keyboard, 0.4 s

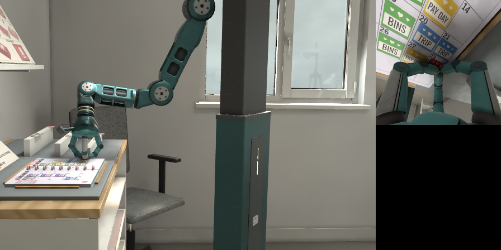R -353 326 1588, -1 99 10, -13 -10 99, 8, tips 0 -10 134, 13 8 134, -9 5 136. Base. Camera 1205, 0 12 99, 100 -2 0

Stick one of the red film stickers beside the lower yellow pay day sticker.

> z9 thumb 0 -3 1 middle -3 1 1
